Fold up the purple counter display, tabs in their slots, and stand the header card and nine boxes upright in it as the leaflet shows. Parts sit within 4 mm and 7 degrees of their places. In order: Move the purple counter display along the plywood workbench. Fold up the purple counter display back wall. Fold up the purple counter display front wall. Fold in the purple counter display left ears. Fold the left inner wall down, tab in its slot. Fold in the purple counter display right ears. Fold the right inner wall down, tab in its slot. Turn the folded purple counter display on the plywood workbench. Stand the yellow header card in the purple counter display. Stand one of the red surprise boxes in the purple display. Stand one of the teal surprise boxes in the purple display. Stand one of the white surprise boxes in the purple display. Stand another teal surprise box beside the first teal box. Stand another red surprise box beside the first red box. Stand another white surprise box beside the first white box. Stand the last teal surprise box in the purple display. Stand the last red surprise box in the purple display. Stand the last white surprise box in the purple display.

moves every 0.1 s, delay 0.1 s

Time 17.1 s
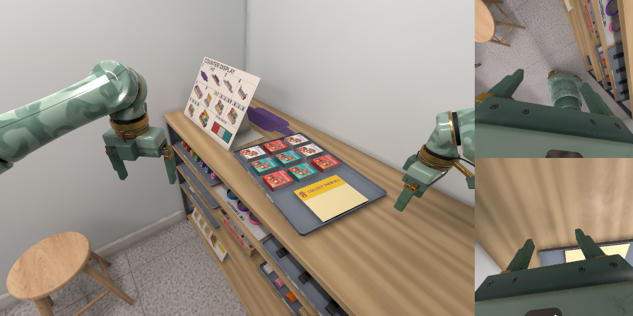C537 R613613354500600500415500447079e610558281 L449590351500600500599500487110e398550302 E507536

B504502500
B505503500
B507504500
B508505501
B509505501
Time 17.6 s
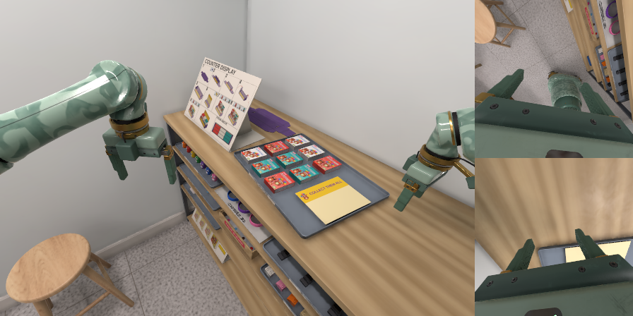C537 R613613354500600500415500447079e610558281 L449590351499600500599500487110e397550302 E507536

B510506500
B511506500
B512507501
B513508501
B515508501
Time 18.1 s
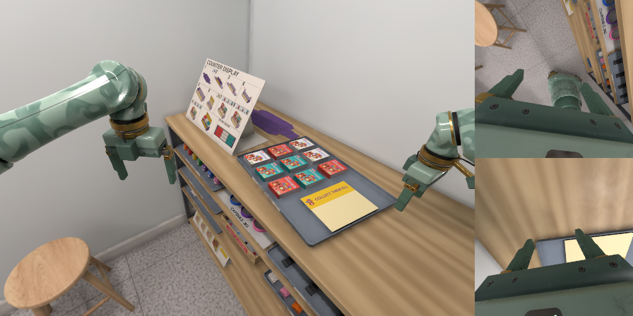C537 R613613354500600500415500447079e610558281 L449590351499600500599500487110e397550302 E507536

B516509501
B517510501
B517510500
B518510501
B519511501
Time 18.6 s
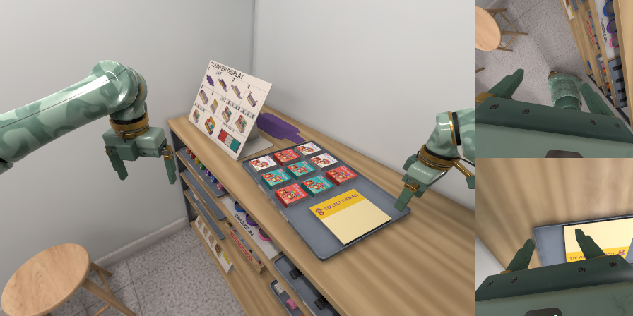C537 R613613354500600500415500447079e610558281 L449590351500600500599500487110e398550302 E507536

B520511501
B520512501
B521512501
B522513501
B523513501
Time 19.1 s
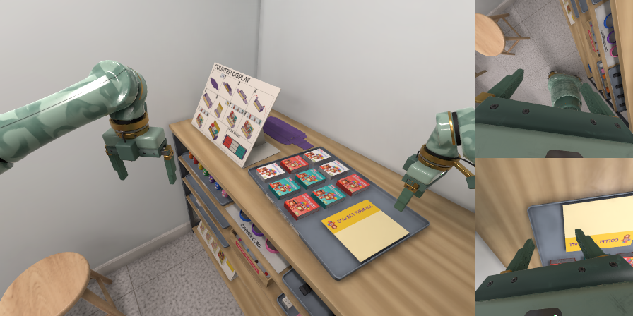C537 R613613354500600500415500447079e610558281 L449590351500600500599500487110e398550302 E507536

B524513501
B524513501
B524514501
B524515501
B525515501
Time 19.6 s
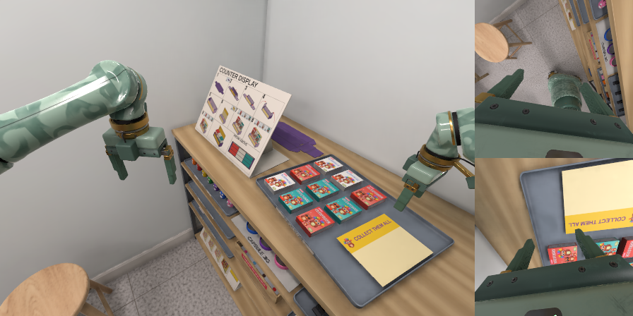C537 R613613354500600500415500447079e610558281 L449590351499600500599500487110e397550302 E507536

B526514501
B526514501
B525515501
B526515501
B526515502
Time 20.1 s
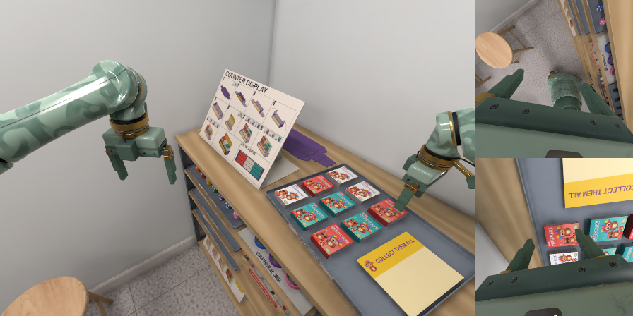C537 R613613354500600500415500447079e610558281 L449590351499600500599501487110e397550302 E507536

B526515502
B526515501
B526515501
B525514501
B525514501
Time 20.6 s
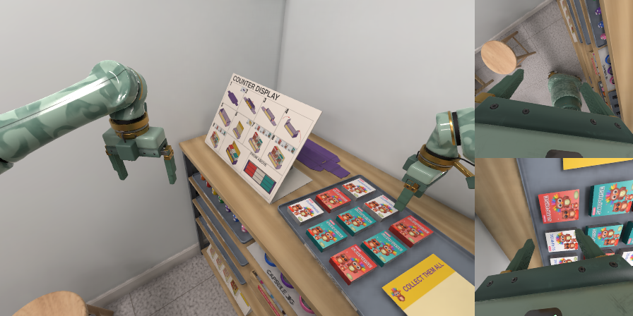C537 R613613354500600500415500447079e610558281 L449590351500600500599500487110e398550302 E507536

B525514501
B524514501
B524514501
B524514501
B523514501
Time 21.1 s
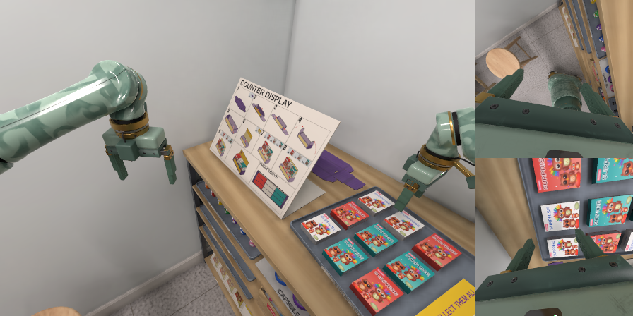C537 R613613354500600500415500447079e610558281 L449590351500600500599500487110e398550302 E507536

B522513501
B522512501
B521512501
B521512501
B520512501
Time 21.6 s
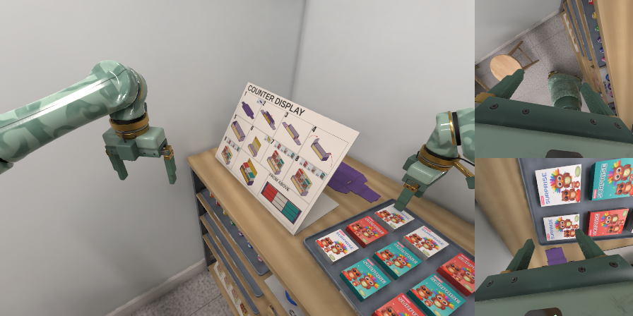C537 R613613354500600500415500447079e610558281 L449590351500600500599500487110e397550302 E507536

B519511501
B518510501
B517510501
B516509501
B515508501
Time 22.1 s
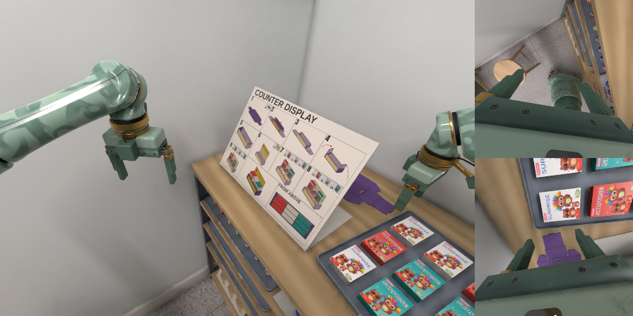C537 R613613354500600500415500447079e610558281 L449590351499600500599500487110e397550302 E507536

B514508501
B513508500
B512507500
B511506500
B510506501
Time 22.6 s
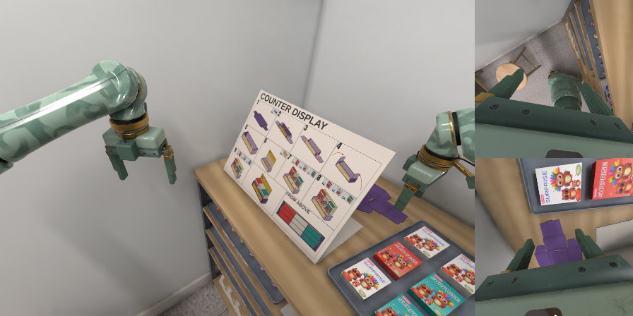C537 R613613354500600500415500447079e610558281 L449590351500600500599500487110e398550302 E507536

B508505501
B507504500
B506503500
B505503500
B504502500
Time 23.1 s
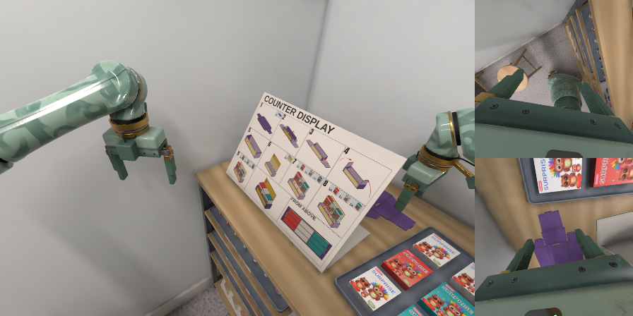C537 R613613354500600500415500447079e610558281 L449590351500600500599500487110e398550302 E507536

B503502500
hold
hold
hold
hold
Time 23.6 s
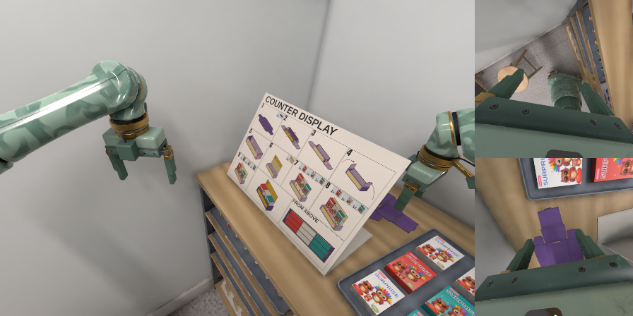C537 R613613354500600500415500447079e610558281 L449590351500600500599500487110e398550302 E507536

hold
R500509501
R500520501e495505503
R501527502e493508503
R501526503
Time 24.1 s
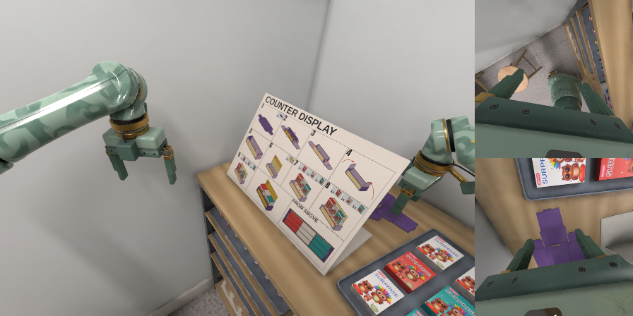C537 R613619354500600500415500447079e609560282 L449590351500600500599500487110e398550302 E507536

R500525502
R501520502
R501515501
R500510500
hold
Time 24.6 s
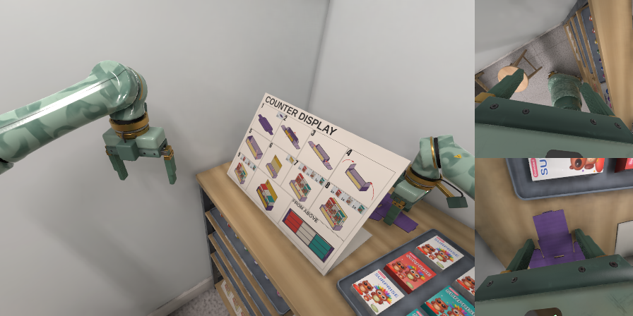C537 R614630355500600500415500447079e604564284 L449590351500600500599500487110e398550302 E507536

hold
hold
R500501500500499500494
hold
hold
hold
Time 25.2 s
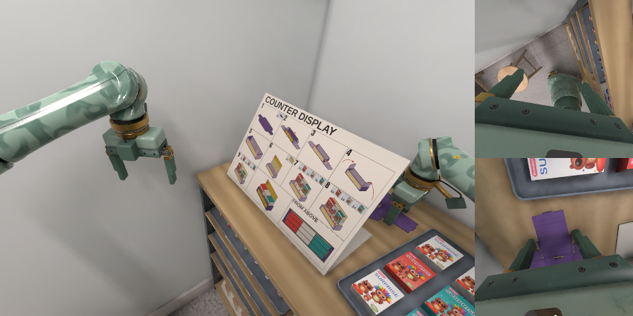C537 R614630355500600500416500447073e604564285 L449590351500600500599500487110e398550302 E507536

hold
hold
R500501500500500501495
hold
hold
R500501500500500500495
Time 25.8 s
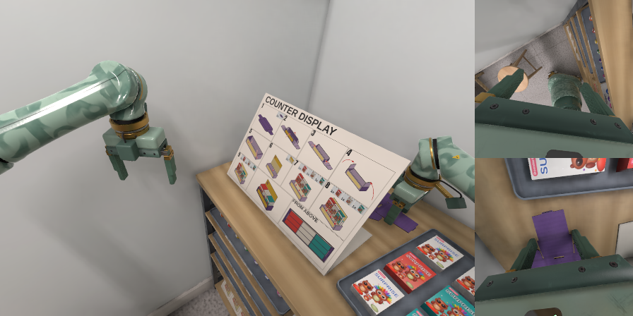C537 R614630355500600500415500447068e603564285 L449590351500600500599500487110e398550302 E507536

hold
hold
R500501499500500500490
R500501499500500500490
hold
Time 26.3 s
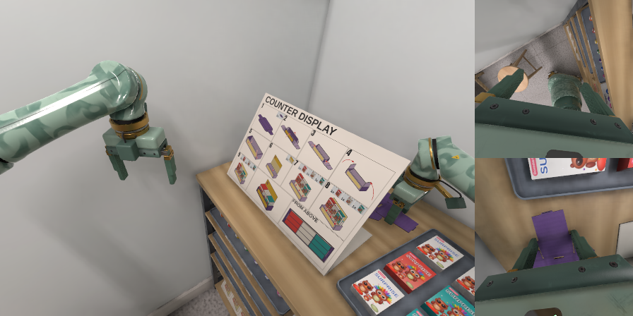C537 R614630355501600500415500447063e603564285 L449590351500600500599500487110e398550302 E507536

R500500499
R500499499
R500497499
R500493500
R500489500
R500486499
R500483499
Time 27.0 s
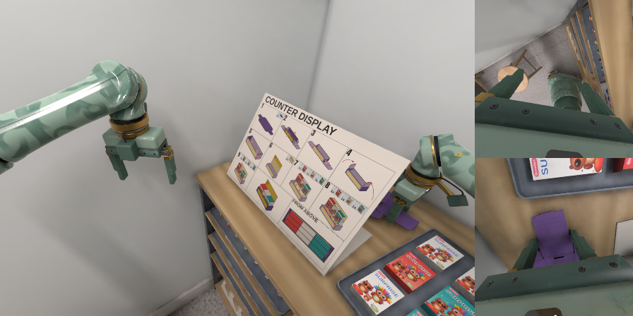C537 R614628355500600500415500447063e604563284 L449590351500600500599500487110e398550302 E507536

R500481499
R500481499
R500482499
R500483500
R500487500
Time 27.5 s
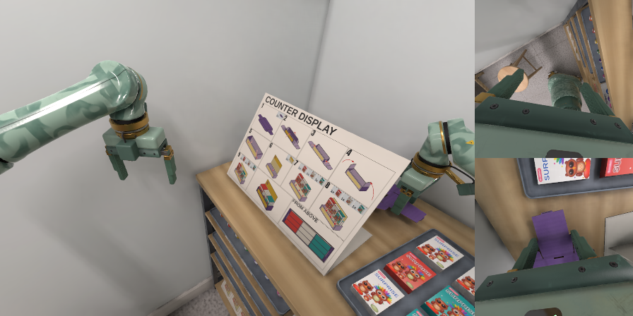C537 R614618355501600500415500447063e607559283 L449590351500600500599500487110e398550302 E507536

R500493499
R500497499
hold
hold
R499493494
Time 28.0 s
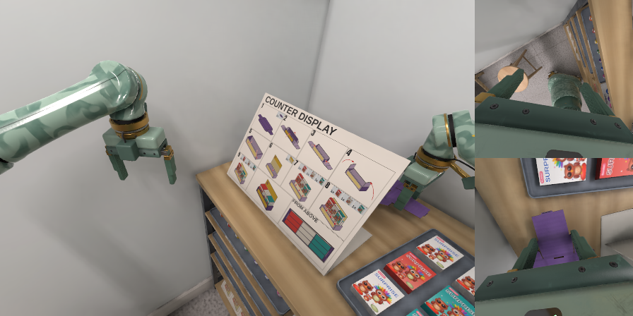C537 R614615355500600500415500447063e608557283 L449590351500600500599500487110e398550302 E507536

R500486488
R501482485
R500484486500500501500
R500490491
hold
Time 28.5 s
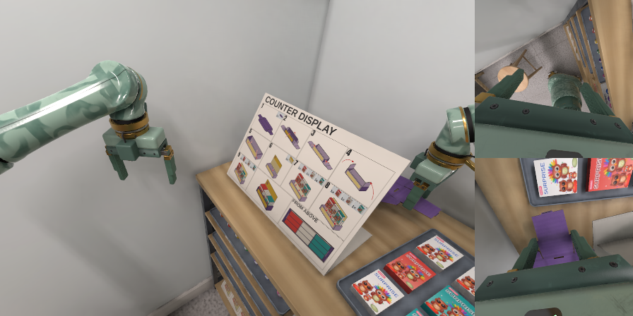C537 R614608350500600500415500447063e615556278 L449590351500600500599500487110e398550302 E507536

hold
hold
hold
B498499500
B495496500
R500499499 B492492500
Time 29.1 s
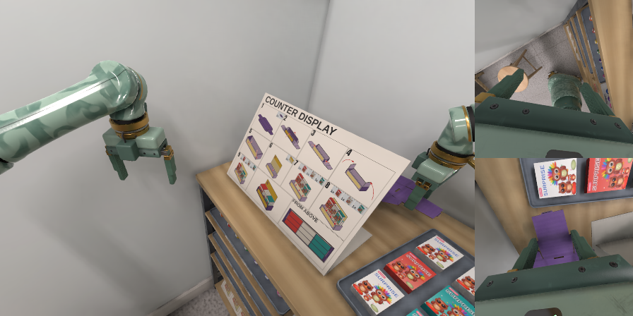C537 R614608349500600500415500447063e615555277 L449590351500600500599500487110e398550302 E507536

B488489499
B484486499
B480483499
B477481499
B474478499
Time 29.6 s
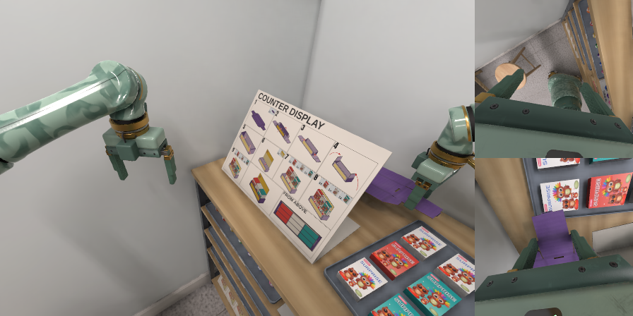C537 R614608349500600500415500447063e615555277 L449590351500600500599500487110e398550302 E507536

B471475499
B468472498
B465470498
B462468498
B461467498
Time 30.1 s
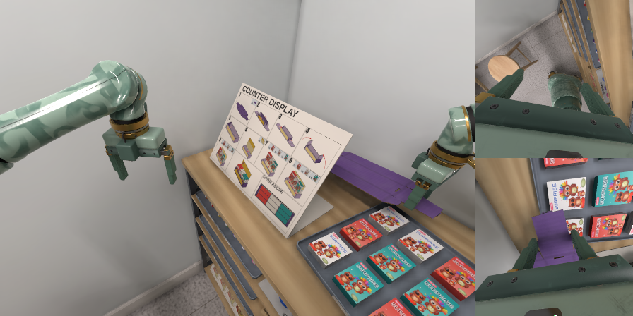C537 R614608349500600500415500447063e615555277 L449590351500600500599500487110e398550302 E507536

B459465498
B457464498
B456462498
B455461498
B453460498
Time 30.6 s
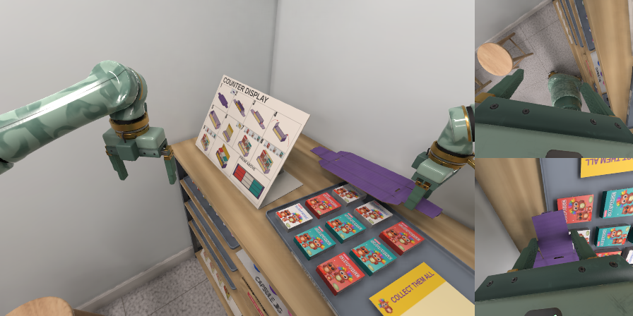C537 R614608349500600500415500447063e615555277 L449590351500600500599500487110e398550302 E507536

B453460498
B453460498
B453460498
B454460498
B454460498
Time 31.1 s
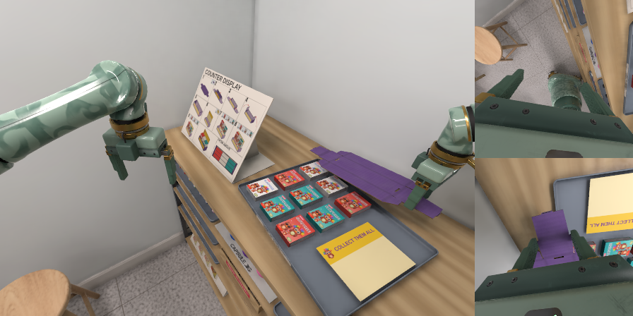C537 R614608349500600500415500447063e615555277 L449590351500600500599500487110e398550302 E507536

B454461498
B456463498
B458465498
B460466498
B462467498
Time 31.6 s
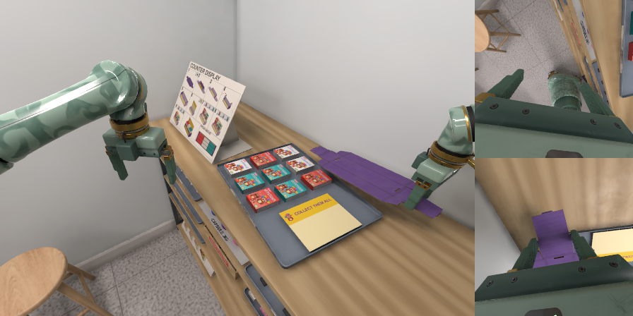C537 R614608350500600500415500447063e615555277 L449590351500600500599500487110e397550302 E507536

B464469498
B466471498
B469473498
B472476499
B475478499
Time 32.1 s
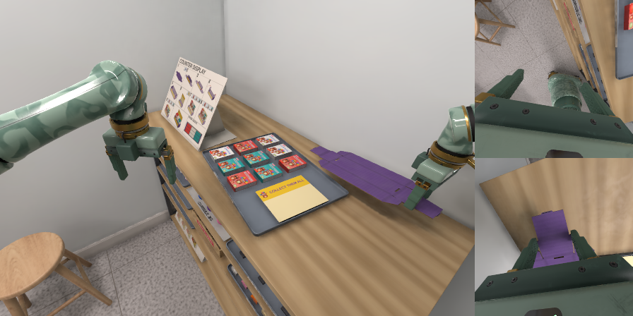C537 R614608350500600500415500447063e615555278 L449590351499600500599501487110e397550302 E507536

B479482499
B482485499
B485488499
B489490500
B493493500
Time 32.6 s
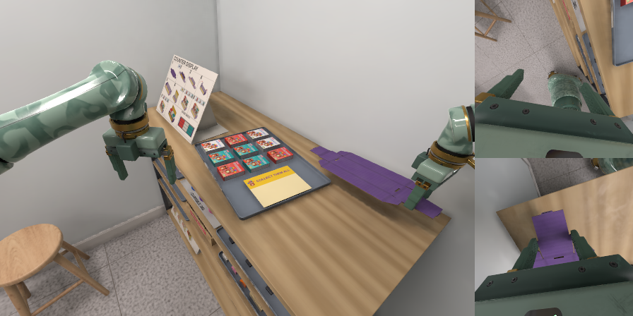C537 R614608349500600500415500447063e615555277 L449590351499600500599500487110e397550302 E507536

hold
hold
hold
hold
hold
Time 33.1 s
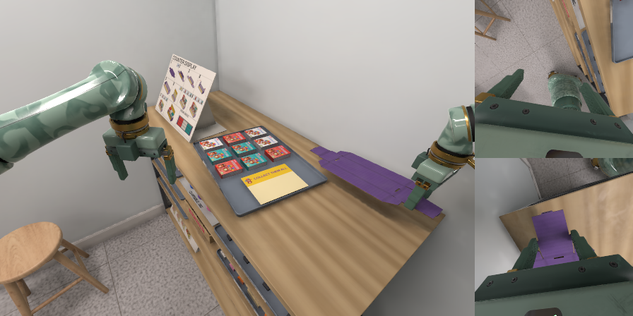C537 R614608349500600500415500447063e615555277 L449590351500600500599500487110e398550302 E507536

R495500494500497500500
R489501489500493500500
R484502485500489500500
R482502483500487500500
R482502482500485500500
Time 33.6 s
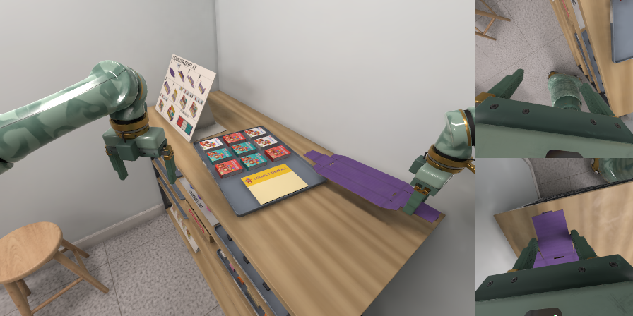C537 R610609346500600500421500439063e618556274 L449590351500600500599500487110e398550302 E507536

R482502483500484501500
R483502484500485501500
R484502485500485500500
R484502485499484500500
R484502485499484500500
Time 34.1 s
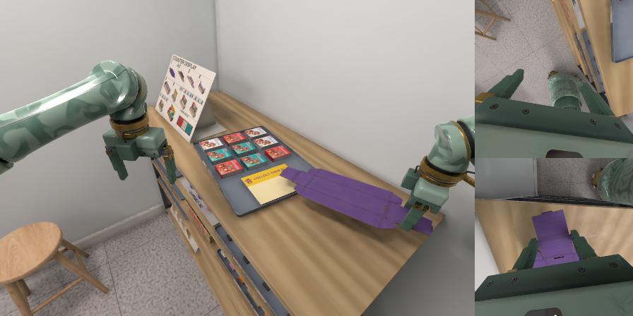C537 R601610337500600501441501420063e623557268 L449590351500600500599500487110e398550302 E507536

R484502484500485501500
R483503483500485501500
R482505483500485500500
R482509483500485500500
R482518484500488500500
